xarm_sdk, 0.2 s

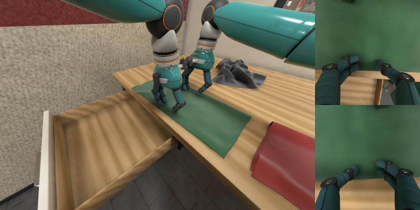R 545 -207 821, -5 9 -99, 84 54 0, 40, tips 0 -29 146, 12 28 147, -12 28 147. L 461 -87 819, 7 -12 -99, -84 -54 0, 39, tips 0 29 145, 12 -28 147, -12 -27 147. Base. Head -8 40. Camera 192 -12 1052, 76 -11 -64, -14 -99 0
right.set_servo_cartesian([545.2, -207.2, 821.1, 180.0, -5.9, 122.5])
right.set_gripper_position(270)
right.move_thumb(0.0, -29.2, 145.6)
right.move_index(11.5, 28.1, 146.5)
right.move_middle(-11.5, 27.8, 146.7)
left.set_servo_cartesian([461.4, -87.2, 819.1, 179.7, -8.0, -57.4])
left.set_gripper_position(266)
left.move_thumb(0.0, 28.9, 145.3)
left.move_index(11.5, -27.8, 146.7)
left.move_middle(-11.5, -27.5, 146.5)
base.move(0.0, 0.0, 0.0)
head.move(-8.0, 40.0)

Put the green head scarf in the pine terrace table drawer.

right.set_servo_cartesian([545.3, -207.1, 818.3, 179.9, -5.9, 122.5])
right.set_gripper_position(271)
right.move_thumb(0.0, -29.3, 145.6)
right.move_index(11.5, 28.2, 146.5)
right.move_middle(-11.5, 27.9, 146.6)
left.set_servo_cartesian([461.2, -88.1, 815.2, 179.7, -8.0, -57.5])
left.set_gripper_position(267)
left.move_thumb(0.0, 29.0, 145.3)
left.move_index(11.5, -27.7, 146.6)
left.move_middle(-11.5, -27.8, 146.6)
